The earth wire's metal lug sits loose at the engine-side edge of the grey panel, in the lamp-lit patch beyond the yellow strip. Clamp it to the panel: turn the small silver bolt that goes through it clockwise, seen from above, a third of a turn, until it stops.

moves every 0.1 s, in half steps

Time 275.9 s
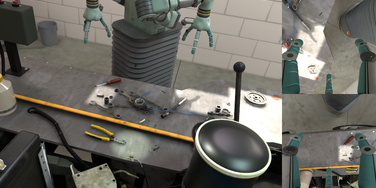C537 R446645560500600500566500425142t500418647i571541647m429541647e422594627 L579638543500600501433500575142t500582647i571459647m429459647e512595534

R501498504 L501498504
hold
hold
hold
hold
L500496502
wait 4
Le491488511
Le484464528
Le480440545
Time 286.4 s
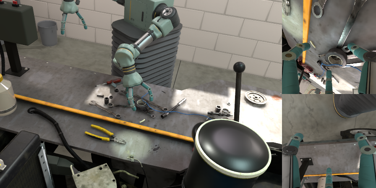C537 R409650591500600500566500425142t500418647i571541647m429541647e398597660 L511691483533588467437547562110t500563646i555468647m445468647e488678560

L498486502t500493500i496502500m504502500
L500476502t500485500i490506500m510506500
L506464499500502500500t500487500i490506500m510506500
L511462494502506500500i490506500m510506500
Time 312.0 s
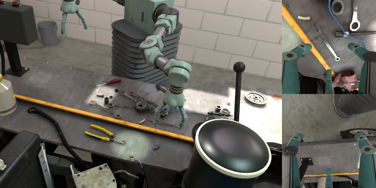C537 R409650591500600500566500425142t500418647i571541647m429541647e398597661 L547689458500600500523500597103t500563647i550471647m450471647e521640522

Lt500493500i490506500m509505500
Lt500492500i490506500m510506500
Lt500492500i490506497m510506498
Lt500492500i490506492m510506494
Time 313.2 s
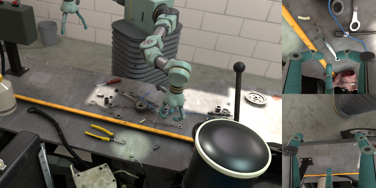C537 R409650591500600500566500425142t500418647i571541647m429541647e398597661 L547689458500600500523500597034t500528633i520488633m480489633e521640522

Lt500495500
Lt500495500
L499502504
L497516506500496500500
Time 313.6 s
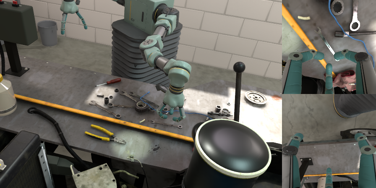C537 R409650591500600500566500425142t500418647i571541647m429541647e398597661 L547689458500600500523500597029t500522633i519489633m480489633e521641522

L495530509500494500500
L495540509500492500500
L495542509500492500500
L497538508
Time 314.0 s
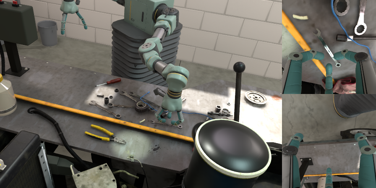C537 R409650591500600500566500425142t500418647i571541647m429541647e398597661 L546695458500600500519500598028t500522633i519489633m480489633e521645523

L497532506
L499524506
L499520504
L499514504
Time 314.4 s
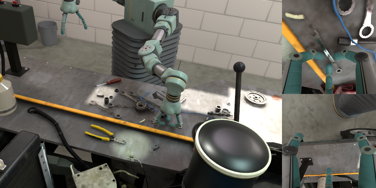C537 R409650591500600500566500425142t500418647i571541647m429541647e398597661 L545700459500600501518499598028t500522633i519489633m480489633e521649524

L499510504
hold
L501500504
hold
hold
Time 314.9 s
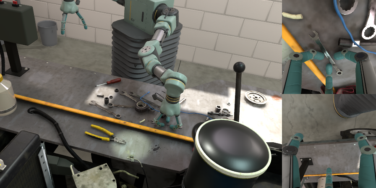C537 R409650591500600500566500425142t500418647i571541647m429541647e398597661 L545702459500600501518500598028t500522633i519489633m480489633e521650524

hold
L501498504
L501500504
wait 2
Lt500497500i496502500m503502500
L501498504t500496500m504502500
L501496504i496502500
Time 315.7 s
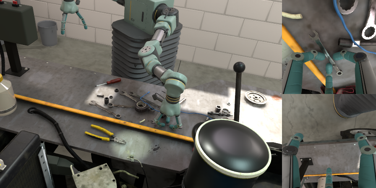C537 R409650591500600500566500425142t500418647i571541647m429541647e398597661 L545702459500600500518500598022t500519632i516491632m483490632e521651524

Lt500497500i496502500m504502500
Lt500497500i496502500m504502500
Lt500496500i496502500m504502500
Lt500496500i496502500m504502500
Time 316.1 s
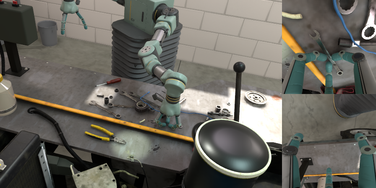C537 R409650591500600500566500425142t500418647i571541647m429541647e398597660 L545702459500600501518500598014t500516632i513492632m487492632e521650524

Lt500501500i496503500m504502500
L500494502i496503500m504503500
L500490502i496503500m504503500
L500484502i496503500m504503500
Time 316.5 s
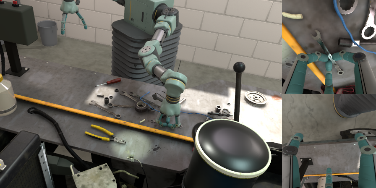C537 R409650591500600500566500425142t500418647i571541647m429541647e398597661 L545702459500600501518499598009t500517633i508495633m491494633e521650524

L501478504i495503500m504503500
L501478504i499501498m501501499
L501482504t500496498i497502496m503502497
Li496502496m504502496
